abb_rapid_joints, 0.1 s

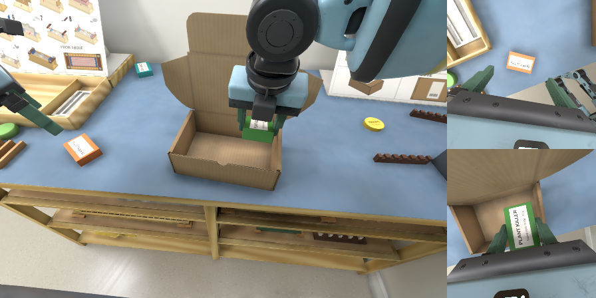R joints 146 19 -102 102 100 -81 89, 499 -39 1006, 24 -2 -97, -13 -99 -1, 56. L joints 149 74 -104 106 102 -89 -4, 487 405 1013, 18 -13 -98, -58 -82 0, 110. Torso joints 369. Base. Camera 206 7 1267, 66 5 -75, 8 -100 0
T_ROB_R: MoveAbsJ [146.3,18.7,-102.2,102.1,100.1,-80.8,88.8], vmax, fine, tool0;
T_ROB_R: g_MoveTo 55.9;
T_ROB_L: MoveAbsJ [148.6,74.0,-103.9,105.5,102.1,-88.6,-3.6], vmax, fine, tool0;
T_ROB_L: g_MoveTo 109.7;
Set_torso [368.5];
Set_base [0.0,0.0,0.0];

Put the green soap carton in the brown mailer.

T_ROB_R: MoveAbsJ [146.0,18.1,-102.1,101.8,99.8,-80.5,89.1], vmax, fine, tool0;
T_ROB_R: g_MoveTo 53.8;
T_ROB_L: MoveAbsJ [148.6,74.0,-104.0,105.6,102.1,-88.6,-3.6], vmax, fine, tool0;
Set_base [0.1,-0.2,0.0];
